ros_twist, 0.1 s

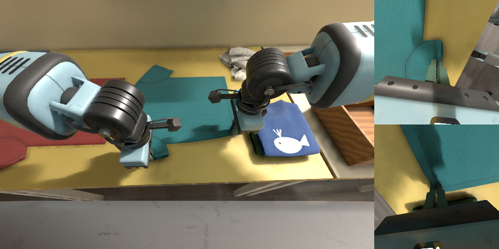R 441 -149 15, 0 0 -100, 100 3 0, 5. L 357 108 15, 0 -1 -100, -100 -3 0, 5. Base. Head 0 58. Camera 223 0 397, 53 0 -85, 0 -100 0

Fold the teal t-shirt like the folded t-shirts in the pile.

right_twist: {linear: {x: 0.012, y: 0.004, z: 0.000}, angular: {x: 0.00, y: 0.00, z: 0.00}}
right_gripper: {position: 0.003}
left_twist: {linear: {x: 0.012, y: -0.001, z: -0.004}, angular: {x: 0.00, y: 0.00, z: 0.00}}
left_gripper: {position: 0.003}
cmd_vel: {linear: {x: 0.000, y: 0.000}, angular: {z: 0.00}}
head: {pan: 0.00, tilt: 0.00}
